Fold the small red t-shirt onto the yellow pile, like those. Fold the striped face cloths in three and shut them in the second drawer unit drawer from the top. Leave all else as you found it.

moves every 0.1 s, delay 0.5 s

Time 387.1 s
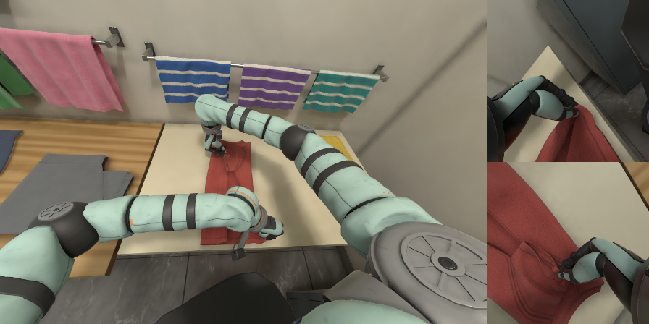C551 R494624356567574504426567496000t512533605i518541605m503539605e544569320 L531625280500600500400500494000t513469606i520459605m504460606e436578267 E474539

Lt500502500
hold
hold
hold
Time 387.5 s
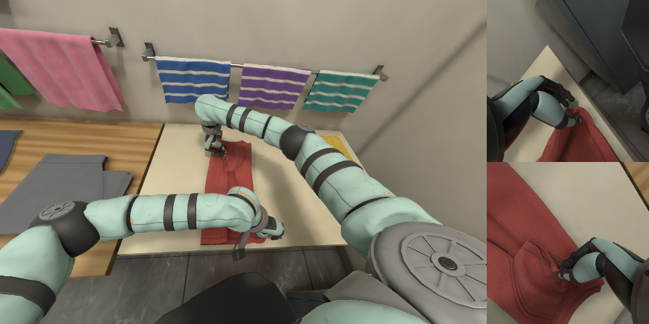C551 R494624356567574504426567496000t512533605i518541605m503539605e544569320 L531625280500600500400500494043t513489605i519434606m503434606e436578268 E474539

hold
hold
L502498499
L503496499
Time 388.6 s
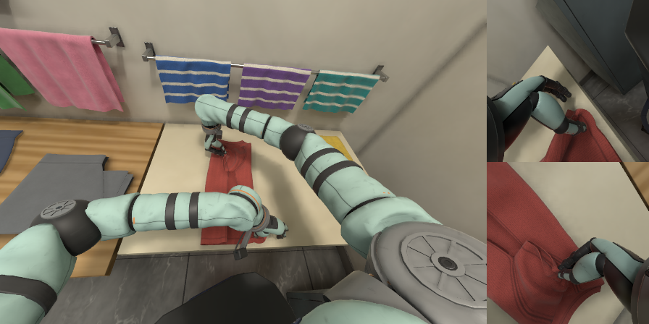C551 R494624356567574504426567496000t512533605i518541605m503539605e544569320 L533624280499600500400499494052t513493605i518428606m504428605e438576269 E474539

L501490503
L500492502
L499494501
L499496500
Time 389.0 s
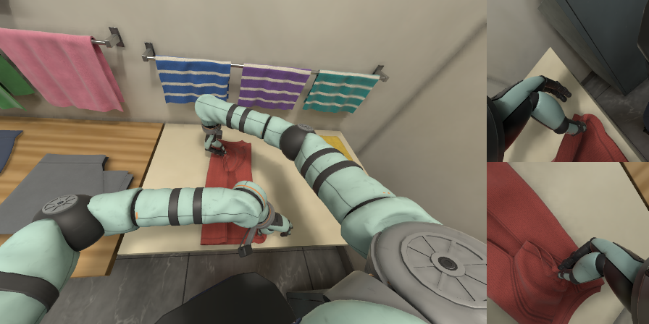C551 R494624356567574504426567496000t512533605i518541605m503539605e544569320 L534620281499600500400499494052t513493605i518428606m504428605e440574270 E474539

hold
L500498499
hold
hold
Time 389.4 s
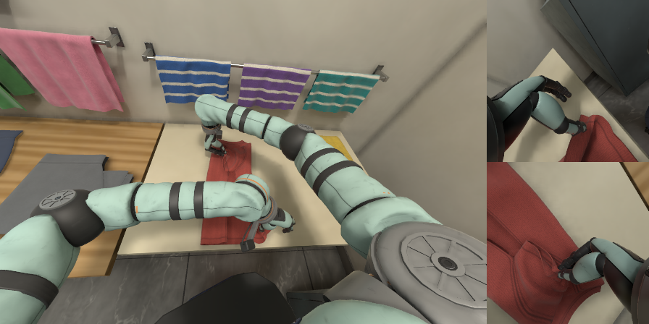C551 R494624356567574504426567496000t512533605i518541605m503539605e544569320 L535617283500600500400499494052t513493605i518428606m504428605e440572271 E474539

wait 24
L500500500501498500500t500498500m500502500
L500501502501496500500t500492500i500506500m500507500
L500503504500494500500t500488500i500511500m500512500
L500504505500492499500t500488500i500511500m500512500
L500505505500491499500t500496500i500506500m500505500
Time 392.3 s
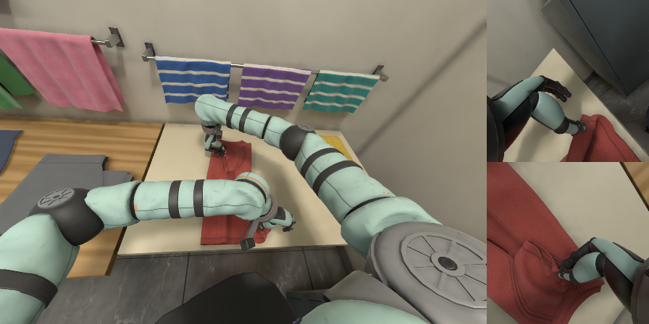C551 R494624356567574504426567496000t512533605i518541605m503539605e544569320 L535616283500600500400500494052t513493605i518428606m504428605e440571271 E474539

L500506503501491500500t500497500i500505500m500504500
L500507501501492500500i500503499m500501499
L500508500500494500500t500493499i500506499m500504499
L500508499500496500500t500499500i500502500m500501500
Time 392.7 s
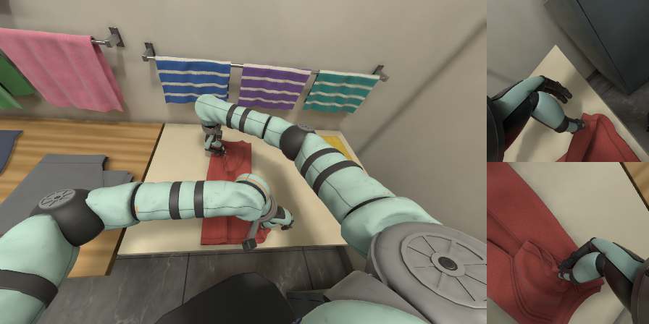C551 R494624356567574504426567496000t512533605i518541605m503539605e544569320 L535618285500600500401500486036t513485605i518436606m504437605e440573270 E474539

L500508499t500495499i500504499m500502500
L500508499t500501500i500498500m500499500
L499508499
L499506499
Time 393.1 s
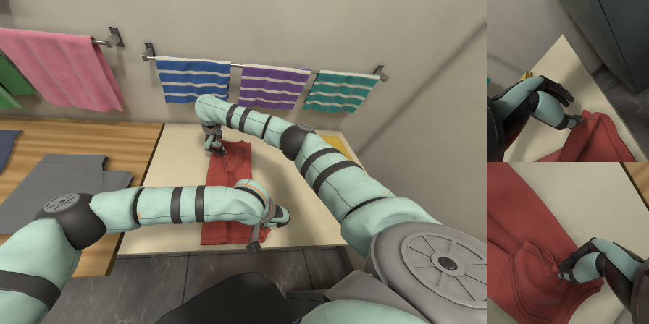C551 R494624356567574504426567496000t512533605i518541605m503539605e544569320 L535621286500600500403500474025t513480605i518442605m504442605e440575269 E474539

L500503499
L500501498
L499500498500499500500
L499499499
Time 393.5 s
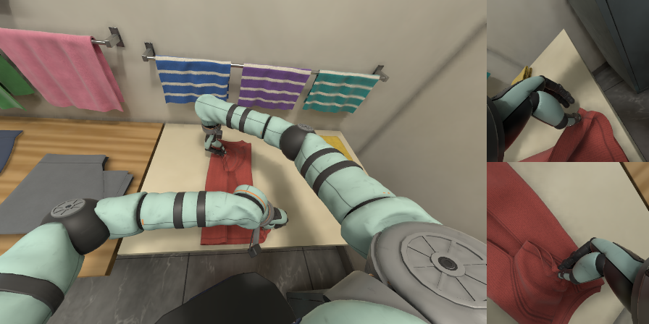C551 R494624356567574504426567496000t512533605i518541605m503539605e544569320 L535626286500600500404500471020t513477604i518444605m504443605e441578268 E474539

hold
hold
hold
hold
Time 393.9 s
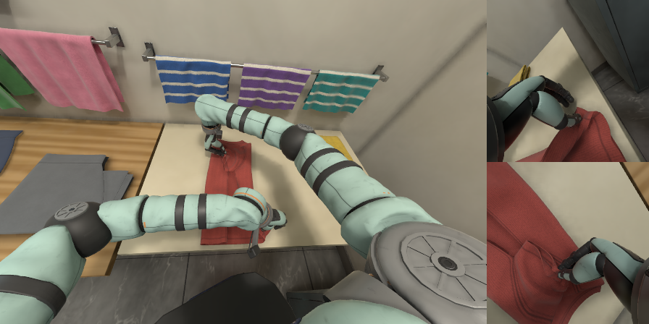C551 R494624356567574504426567496000t512533605i518541605m503539605e544569320 L535628286500600500404500471023t513478604i518443605m504443605e441579268 E474539

L500500499
hold
L500500499
L499500499
L499500498
L500501498
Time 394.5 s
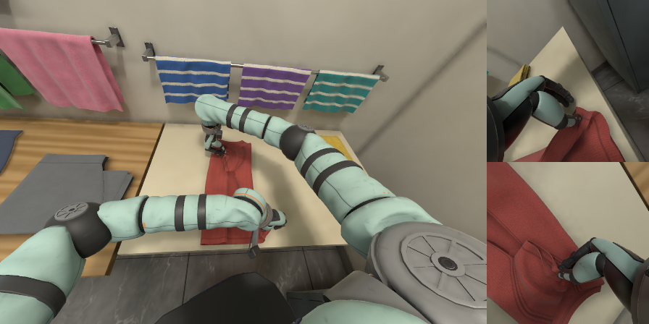C551 R494624356567574504426567496000t512533605i518541605m503539605e544569320 L535628287500600500404500471023t513478604i518443605m504443605e441579268 E474539

L500500499
Lt500501500
hold
Lt500501501
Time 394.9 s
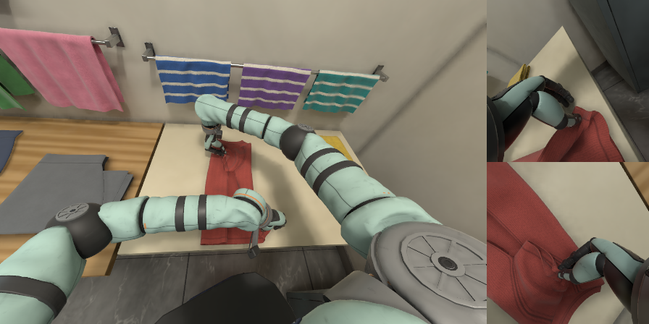C551 R494624356567574504426567496000t512533605i518541605m503539605e544569320 L535628287500600500404500471023t513478604i518443605m504443605e441579268 E474539

hold
Lt501502501
hold
hold
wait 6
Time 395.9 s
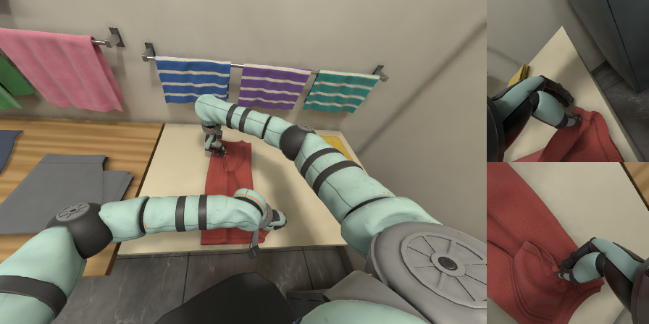C551 R494624356567574504426567496000t512533605i518541605m503539605e544569320 L535628287500600500404500471023t513479605i518443605m504443605e441579268 E474539

hold
hold
Lt501503500
hold
hold
hold
hold
hold
hold
hold
hold
hold
hold
hold
hold
hold
hold
Lt500503501
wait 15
Lt501502500
L498500499t500495500i500504500m500504500
L497500498
L497500498i500504500m500504500
L497500498t500495500i500504500m499504500
L497500498t500496500i500504500m499504500
L497500498t500496500i500504500m500504500
L497500498t500496500i500505500m500504500
L497500498t500496500i500505500m500504500
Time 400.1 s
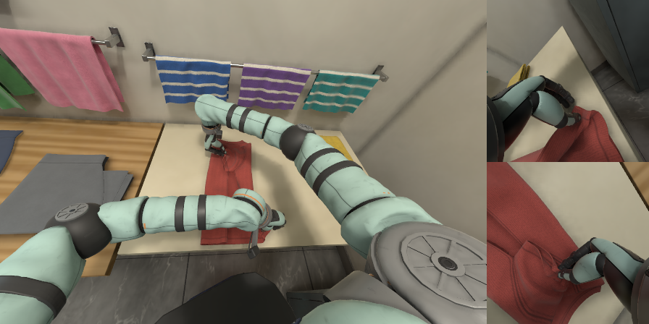C551 R494624356567574504426567496000t512533605i518541605m503539605e544569320 L535628286500600500404500471017t513475605i518446605m504446605e440579268 E474539

Lt500496500i500505500m500504500
Lt500496500i500505500m500505500
Lt500496500i500505499m500505500
Lt500495500i500506499m500505500
